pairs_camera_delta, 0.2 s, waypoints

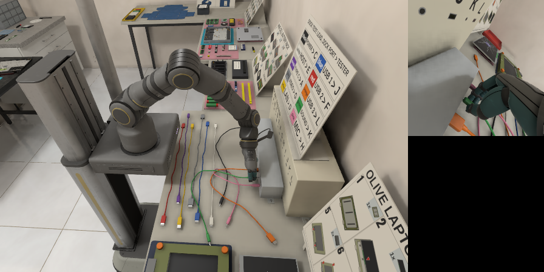R 178 151 911, 12 74 66, -14 67 -73, 5, tips 12 30 104, 19 46 105, 6 47 105. Base. Camera 776, -5 -74 -67

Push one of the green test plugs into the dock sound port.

position x=+3 y=-1 z=+0 rotation rx=+0.0 ry=-0.8 rz=-0.5 grip=-5 thumb thumb_x=+5 thumb_y=+22 thumb_z=-9 index index_x=-2 index_y=-13 index_z=-5 middle middle_x=-2 middle_y=-10 middle_z=-5 | base forward=+1 left=+0 turn_left=+0.0
